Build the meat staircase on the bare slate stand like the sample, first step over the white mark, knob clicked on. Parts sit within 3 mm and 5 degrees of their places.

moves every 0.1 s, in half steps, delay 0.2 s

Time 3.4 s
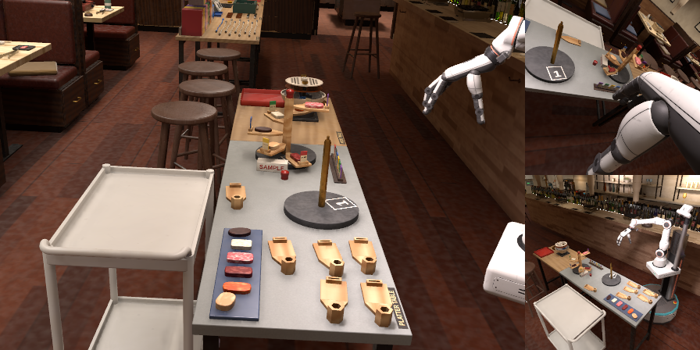C523 R653622678500600500414500550136t521485675i530648677m506649678r482650673l460647646e693542565

hold
Ri499500500m500498500
Ri497500500m500473498r500485502l500497502
Ri494500500m501437479r501441491l502469509
Ri493500499m502423446r502417458l509424494
Rm503446439r503431425l510415454
Rm502478458r502469435l506447436
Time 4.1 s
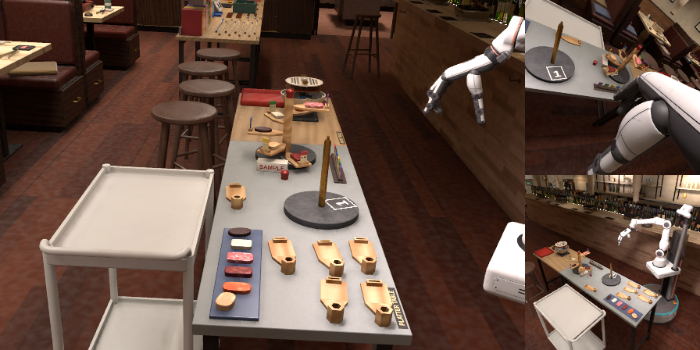C523 R653622678500600500414500550117t521484675i525648677m506599666r483606670l462625654e693542565

Rm501496484l501487452
Rm500499491r501500492l500501479
Rr501500497l501501493
B503497500
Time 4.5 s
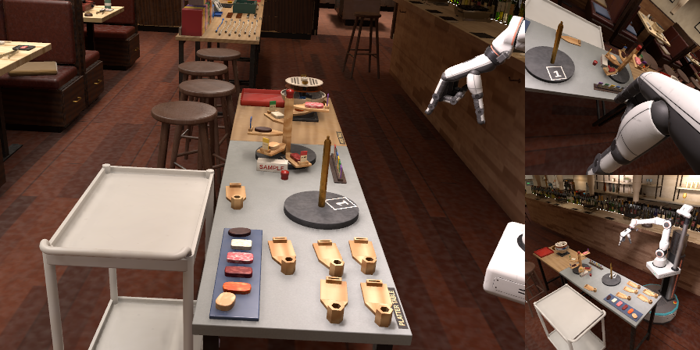C523 R653622678500600500414500550097t521484675i522643678m509562611r485557596l469555591e693542564

Rl501501498 B512489500
Rm500500499 B524479500
R498502506l500500499 B534471500
B540466501
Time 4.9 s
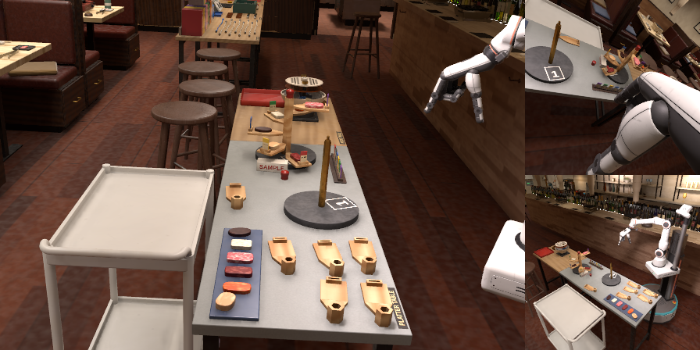C523 R651621684500600501414500550096t521484675i522643678m508562606r486557594l470556585e691542571

B542464501
B540466500
B534472500
B524479500
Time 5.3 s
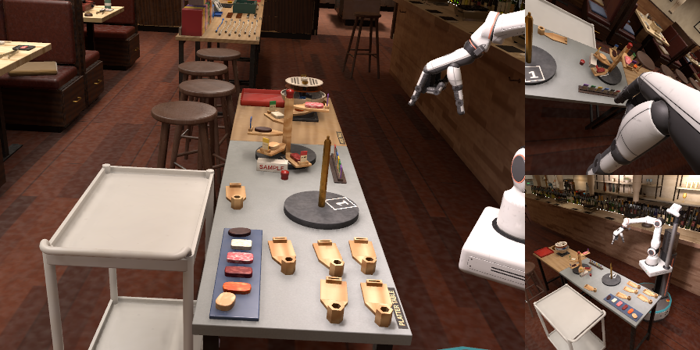C523 R644622704500600500414500550096t521484675i522643678m509562605r486557594l470555585e685542587

B512489500
hold
hold
hold
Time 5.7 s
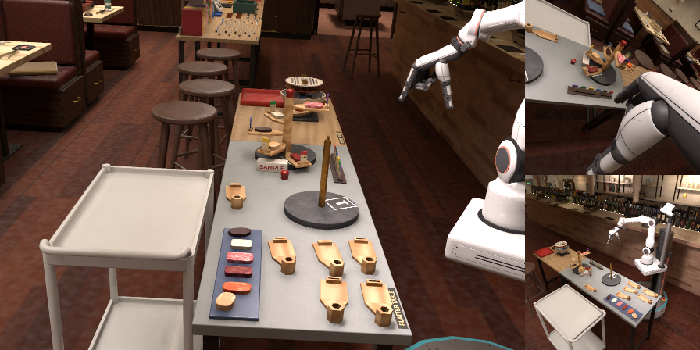C523 R640622716501600500413501550096t521484675i522643678m509562605r486557594l470555585e680542602

hold
hold
hold
R499500494i500501500
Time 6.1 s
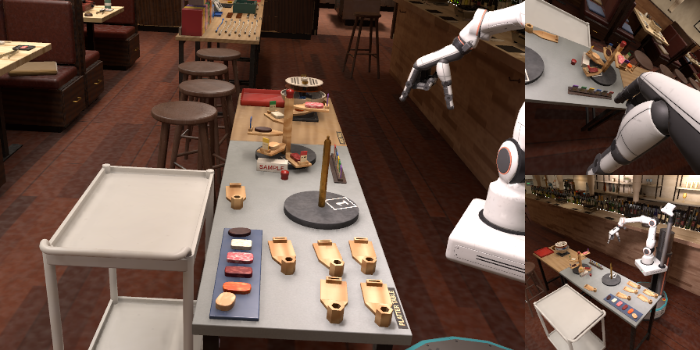C523 R640622715500600500414500550096t521484675i522643678m509562605r486557594l470555585e681542601

R490506473497494500500t500506501i500496500
R478514448496488502500t500511501i500490500
R468520424492484504500t500514501i500488500
R463522410492480504500t500513500i500489499
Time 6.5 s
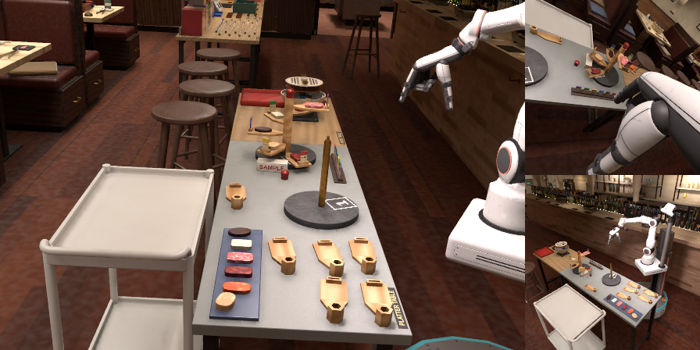C523 R639623711500600499412500547091t521488676i522640678m509562605r486557594l470555585e681542600

R460524406489478505500t500513500i500488500
R459526405488478504500t500512500i500488500
R458526407488478504500t500513500i500487500
R459526405487476505500t500512500i500488500
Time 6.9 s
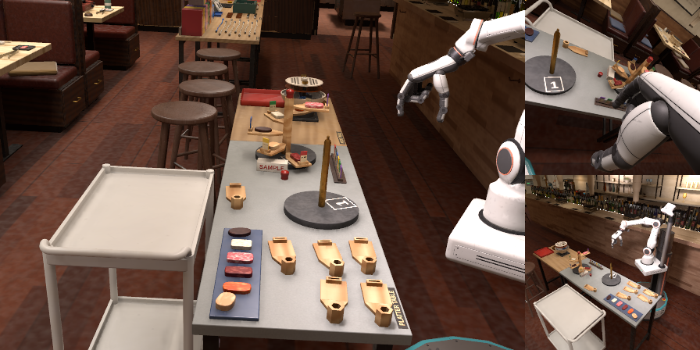C523 R630628691498600493406500534065t522506677i522624678m509562605r486557594l470555585e683543591

R459526405487476505500t500510500i500488500
R457528404486476502500t500510500i500488500
R458526407486476502500t500510500i500490500
R458526407486476502500t500510500i500496500
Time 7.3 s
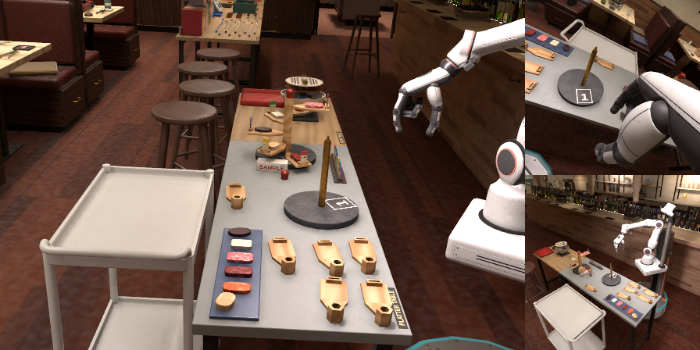C523 R620635667498599484401501514041t522521677i522606678m509562605r486557594l470555585e687545585

R458526407486478502500t500502500i500497500
R458526407486478502500t501515497i501482496m500500497r500501497l501500497
R458526407487478501500t500503500i499498500m500501500r500501500l501500500
R457526404487478501500t500510499i500493499m500501500r500501500l500500499
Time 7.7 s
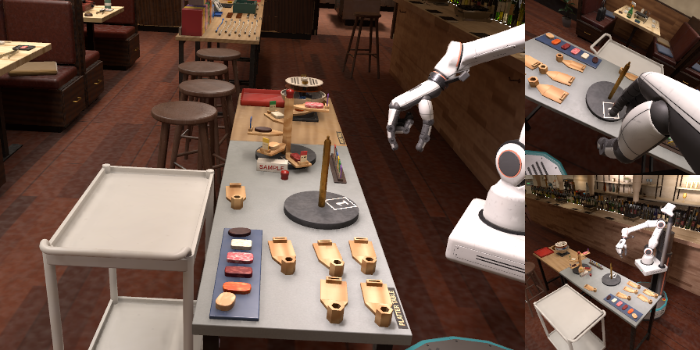C523 R611641646502597475400501497026t522531676i522597677m509561604r486557593l470555584e692545585

R456526403487478501500t499496502i499509502m500500502r500500502l500500501
R456524406489480502500
R457526404489482502500t500496501m500500501
R457524404487484501500
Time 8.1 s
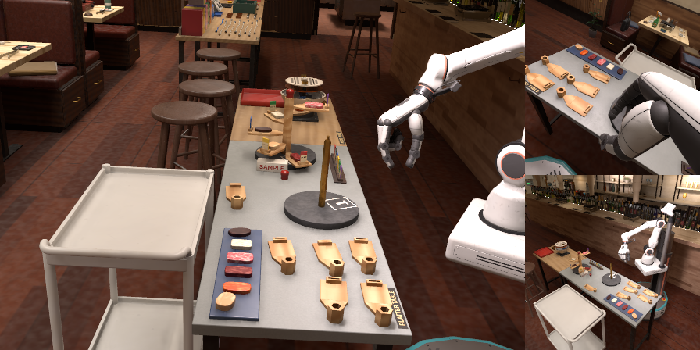C523 R602646625508595469402502479024t521535677i522598678m509562605r486557594l470555584e695544591

R459524405488484499500
R458524407490484500500
R457524404492486501500
R457522404492486501500
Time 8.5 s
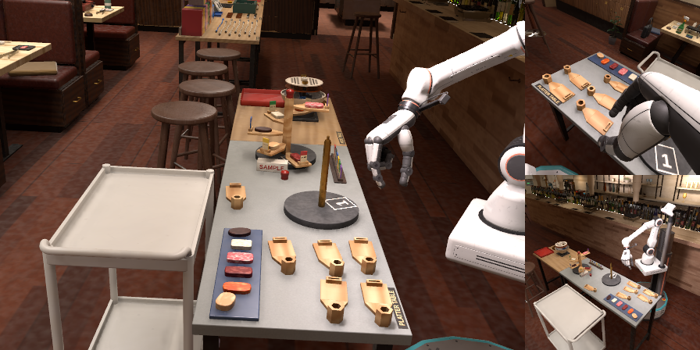C523 R595651606514592464405502468026t521533677i522600678m509562605r486557594l470555584e693543597

R458524403490488500500
R457526404490488500500
R459524408492490501500
R462522418493492500500
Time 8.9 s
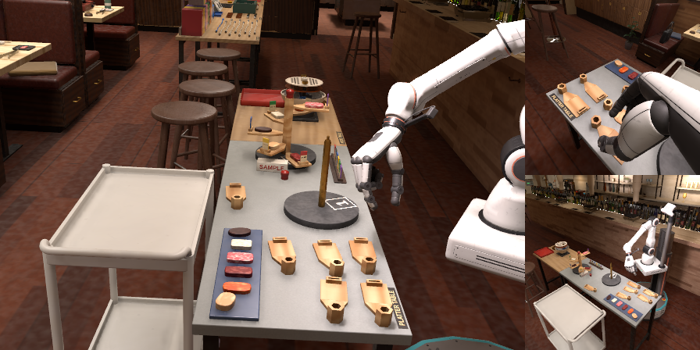C523 R585658582521590461411502455026t521533677i522600678m509562605r486557594l470555584e680542606

R471520436494494501500
R483514461496496502500
R493506483
hold
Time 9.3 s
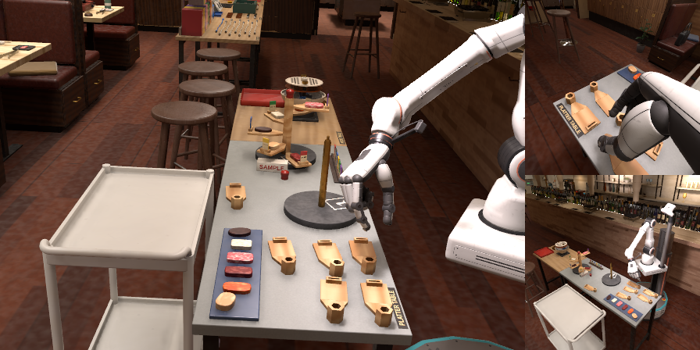C523 R579662569525589460414502450026t522533677i522600678m509562605r486557594l470555584e671542607

hold
R502498501
hold
hold
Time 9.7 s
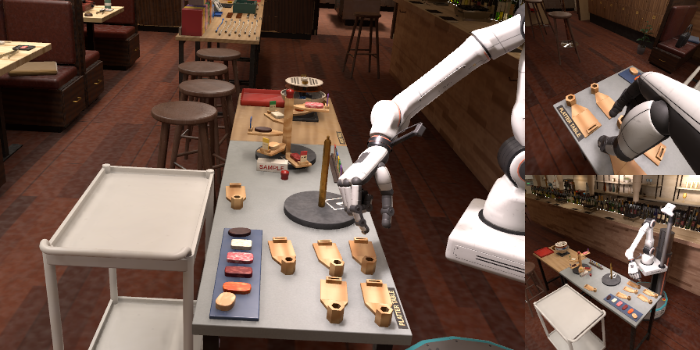C523 R578662567524588460413500450026t522533677i522600678m509562605r486557594l470555584e669543607

hold
R502496501
hold
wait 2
R502504501
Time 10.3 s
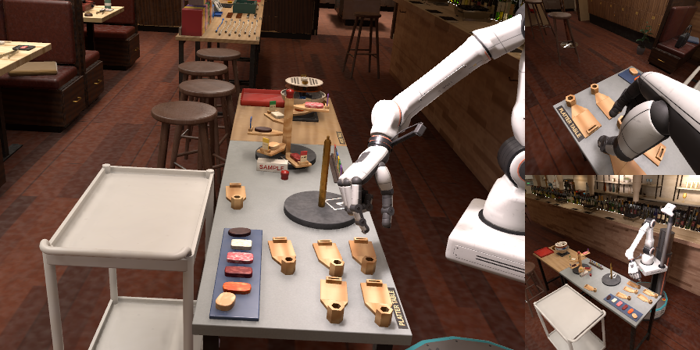C523 R578662567524588460413500450026t522533677i522600678m509562605r486557594l470555584e669543607

R502518501e500518500
R502534501e500536500
R502542501e500544500
R500542500e500542500
R502538501e503542500
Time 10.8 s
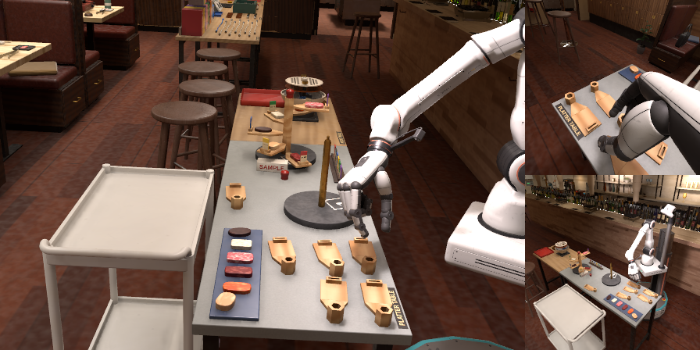C523 R578666567524588460413500450026t522533677i522600678m509562605r486557594l470555584e669546607

R502522501e506530499
hold
hold
hold
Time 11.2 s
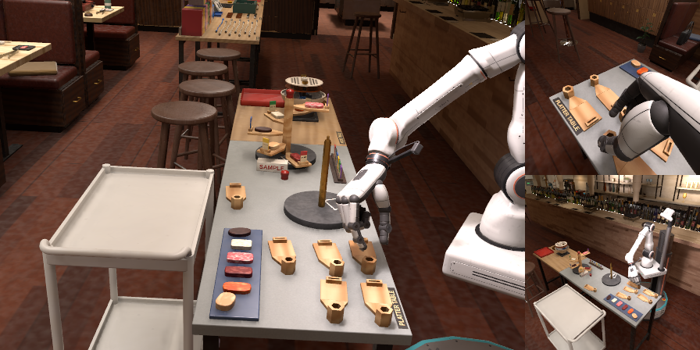C523 R578674567524588459413500450026t522533677i522600678m509562605r486557594l470555584e669555607

hold
hold
R504516505
R503536510
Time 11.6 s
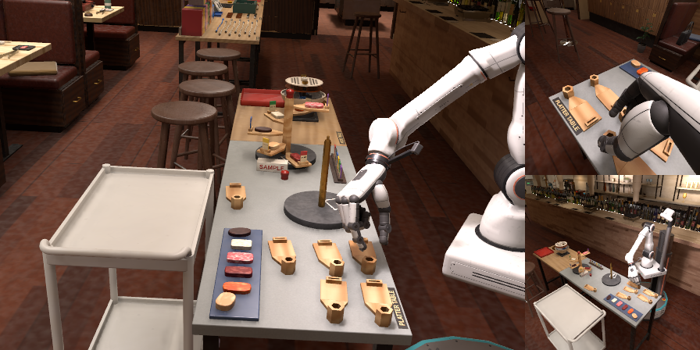C523 R578674567524588460413500450026t522533677i522600678m509562605r486557594l470555584e669555607

R501546508
R501544506
R503538502
R503530502t500505500i500497500
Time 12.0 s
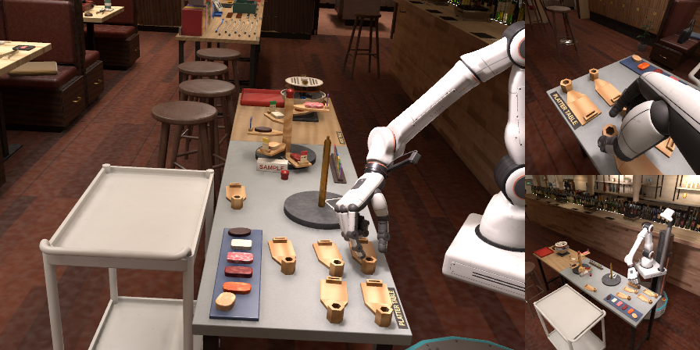C523 R578682568524588459413500450026t522533677i522600678m509562605r486557594l470555584e664556607

R502522501t500507500i500495500
R502514501t500507500i500494500
R502506501t500506500i500494500
Rt500505500i500494500
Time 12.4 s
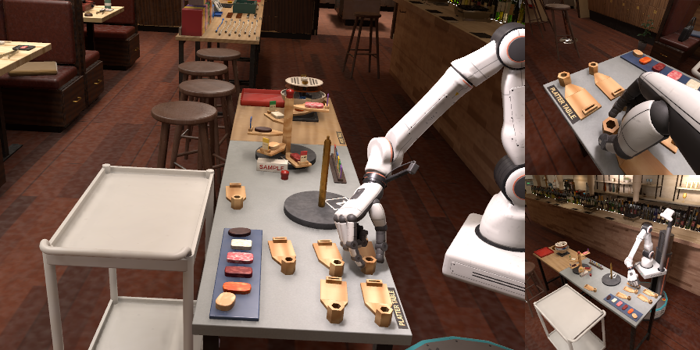C523 R578688569524588459413500450019t522539677i522597678m509562605r486557594l470555584e658557608

Rt500505500i500494500
Rt500505498i500494498
Rt501515495i502485495m500500496r499500497l500501497
Rt502525491i503476491r499500496l501500496
Rt502528491i504474491m500500495r500500496l501501496
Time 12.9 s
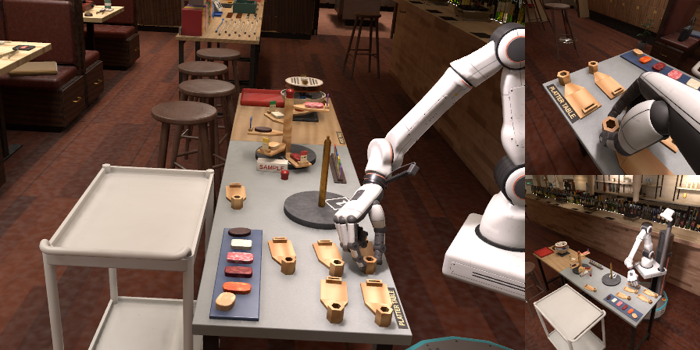C523 R578689569524588459413500450012t522543677i522591678m509562605r486557593l470556584e657557608

Rm500500495r500500496l501501496
Rr500500496
Rm500500496r500501496l500501497
R502494501m500500496r500501496l500501497
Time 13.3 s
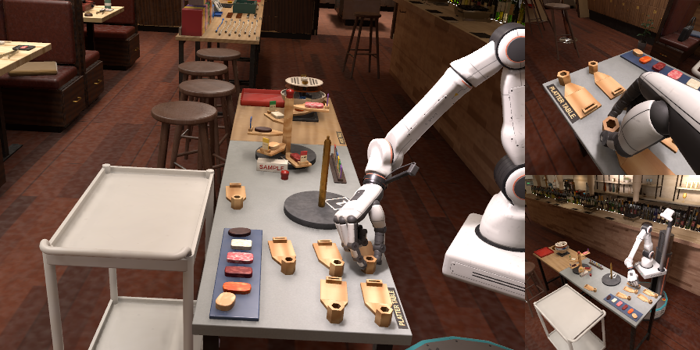C523 R578689569524588459413500450011t521544676i522591678m509562599r486557588l470557579e657557608

R501476506500502500500
R501454513500506500500m500500496r500501496l500501497
R501434537500516500500m500500496l500501497
R498422562500526500500
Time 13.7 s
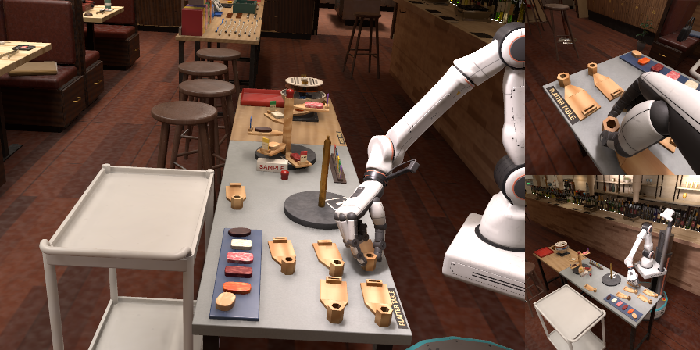C523 R578684570523588459412500452011t521544676i522591678m509562594r486558583l469558575e662556608

R499424578500532500500m500501497r499502498l500501498
R500432583500534500500
R501434589501534498500
R501436589501534498500
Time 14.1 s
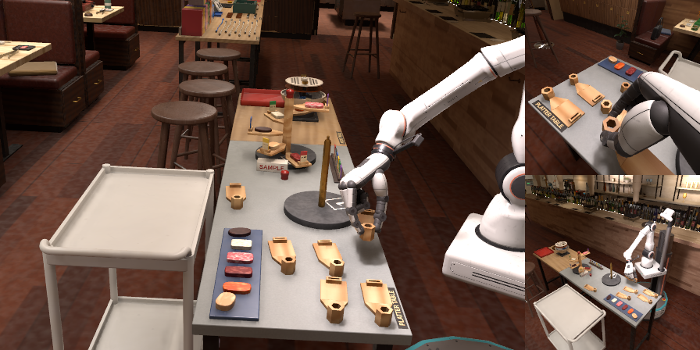C523 R577670583513588455404499470011t521544676i522591678m509563590r486560580l469559572e677554606

R501436589501534498500
R503436590501532498500
R502436592501530498500
R500436590503530500500
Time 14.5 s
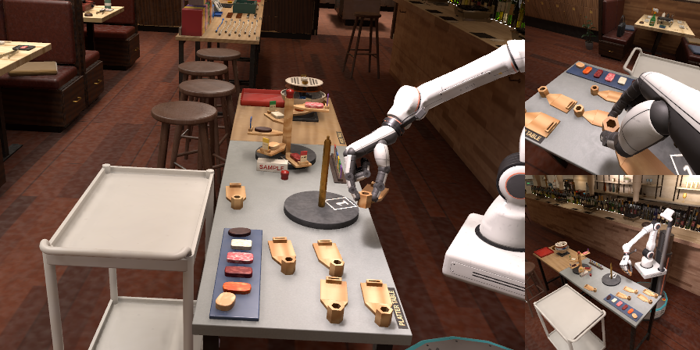C523 R577656602501588452400499496012t521544676i522591678m509563589r486560580l469560572e691555601

R496436590503530500500
R491436589501530498500
R487438591501530498500
R484440589501530498500
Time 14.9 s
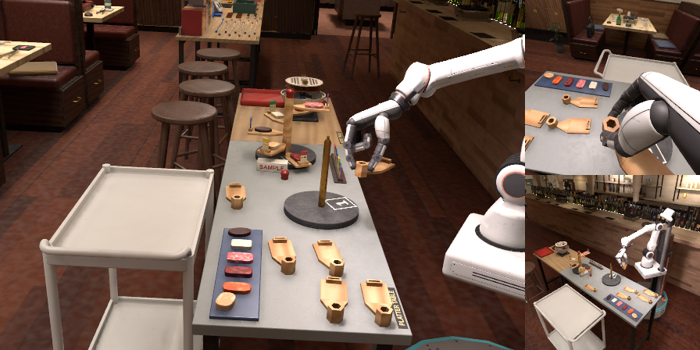C523 R576642621490588454402499520012t521544676i522591678m509563589r486560580l469560572e697557595

R478442587501530498500
R470444589503532500500
R466454584503530500500
R463464574503528500500t504527491m500501500r500501499
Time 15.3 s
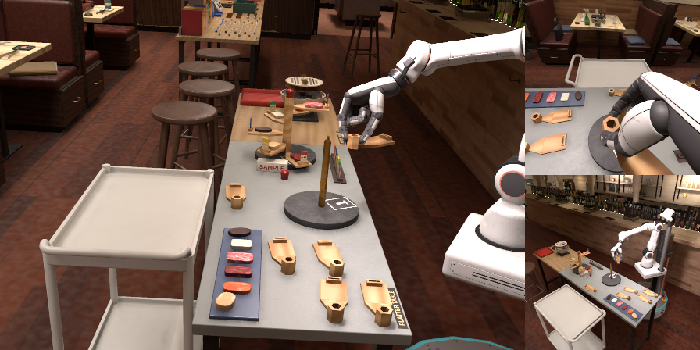C523 R571629641480588456409500541012t521544676i522591678m509563589r486560580l469560572e694556594

R468480556500522500500
R479492534502514501500
R489500516503508500500
hold
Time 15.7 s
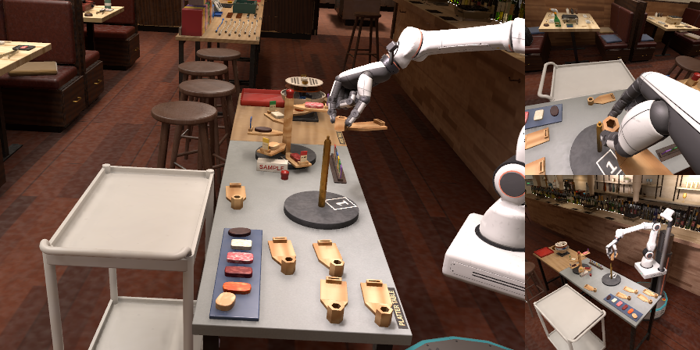C523 R564623655473588460418501557012t522544676i522591678m509564589r486561579l469560572e689555598

hold
hold
hold
R488498489
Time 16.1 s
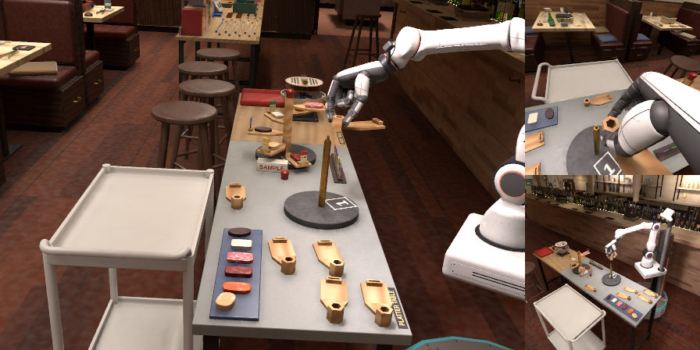C523 R563623656473588462419500559012t522544676i522591678m509564589r486561579l469560572e688555599

R476500478503500500500
R472504473
R474508474501502498500
R483518483
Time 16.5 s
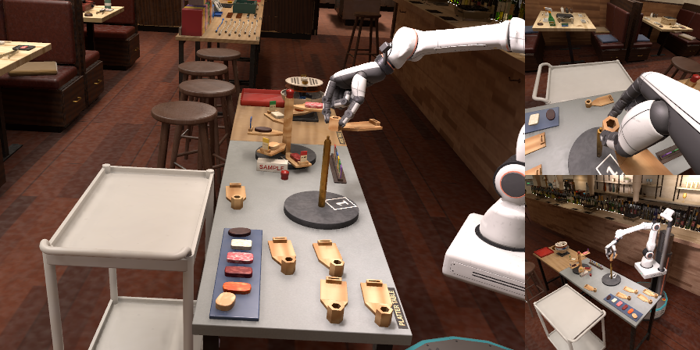C523 R559623653473589463419500559012t522544676i522591678m509564589r486561579l469560572e688555600

R490526490
R498532496
R500534500
R503550502
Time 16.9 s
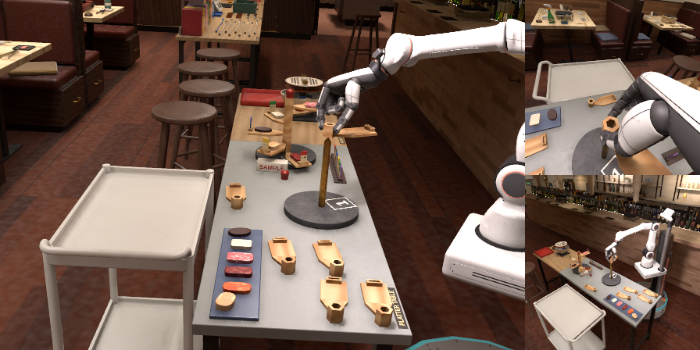C523 R555627650474589464420501560012t522544676i522591678m509564589r486561579l469560572e687555601

R502566501
R503580500500500500500
R503586500
R504588501
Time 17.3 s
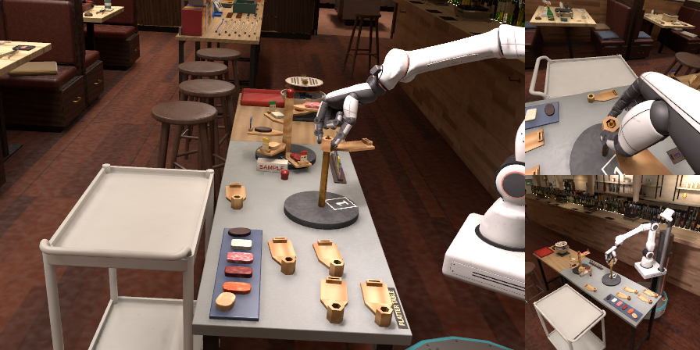C523 R555640650474589463420500559012t522544676i522591678m509564589r486561579l469560572e685554603

R504588501
R504590501
R504590501
R506588499
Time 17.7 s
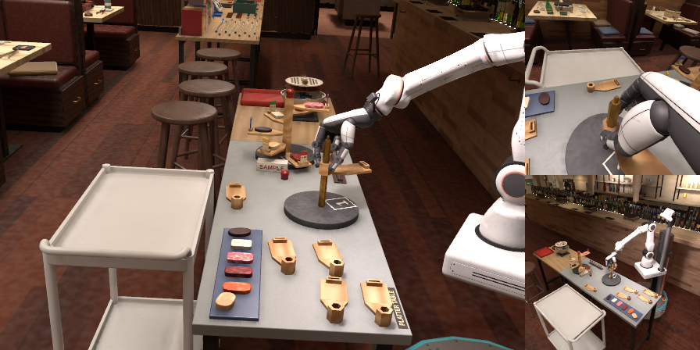C523 R555659650474589463419500559012t522544676i522591678m509564589r486561579l469560572e678554607

R506584499
R506568499
R506546499501502498500
R506524499
